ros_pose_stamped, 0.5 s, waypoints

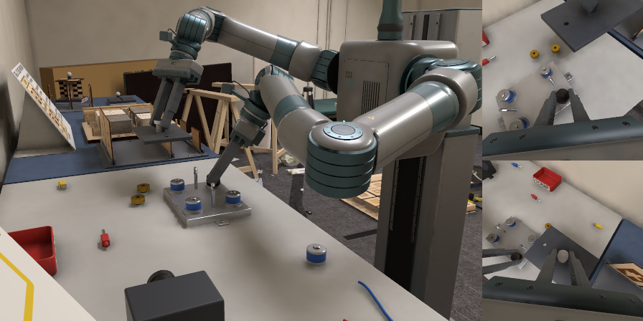R 643 -124 153, 43 26 -87, 51 -86 0, 29. L 549 13 40, 49 -23 -84, -43 -90 0, 31. Base. Camera 842 933 371, -35 -89 -29, -93 37 -1
right_pose: {position: {x: 0.6434, y: -0.1240, z: 0.1526}, orientation: {x: -0.932, y: -0.255, z: -0.250, w: 0.071}}
right_gripper: {position: 0.0291}
left_pose: {position: {x: 0.5485, y: 0.0126, z: 0.0400}, orientation: {x: 0.935, y: -0.214, z: 0.274, w: 0.061}}
left_gripper: {position: 0.0306}
base: {forward: 0.0000, left: 0.0000, turn_left: 0.000}

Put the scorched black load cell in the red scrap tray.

right_pose: {position: {x: 0.6434, y: -0.1250, z: 0.1541}, orientation: {x: -0.931, y: -0.255, z: -0.251, w: 0.071}}
right_gripper: {position: 0.0001}
left_pose: {position: {x: 0.5485, y: 0.0126, z: 0.1100}, orientation: {x: 0.935, y: -0.214, z: 0.275, w: 0.061}}
left_gripper: {position: 0.0000}
base: {forward: 0.0003, left: -0.0003, turn_left: 0.000}
